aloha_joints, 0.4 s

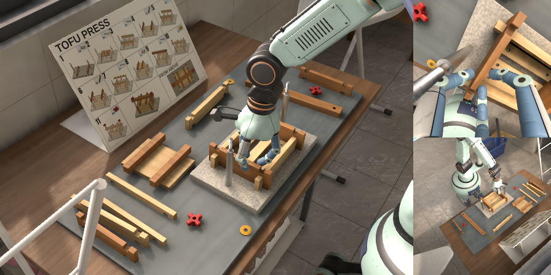R joints -13 1 129 2 37 102, 325 96 91, 3 7 -100, 0 -100 -7, 29, tips 0 -24 146, 19 11 146, -19 11 146. Torso joints 181. Base. Camera -28 767 848, 43 -60 -68, -81 -59 1
[-0.234, 0.023, 2.247, 0.029, 0.640, 1.775, 0.20, 0.000, -0.024, 0.146, 0.019, 0.011, 0.146, -0.019, 0.011, 0.146, 0.181, 0.000, 0.000, 0.000]

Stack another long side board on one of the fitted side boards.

[-0.166, 0.043, 2.139, 0.065, 0.758, 1.346, 0.21, 0.000, -0.024, 0.146, 0.020, 0.011, 0.146, -0.019, 0.011, 0.147, 0.181, 0.000, 0.000, 0.000]
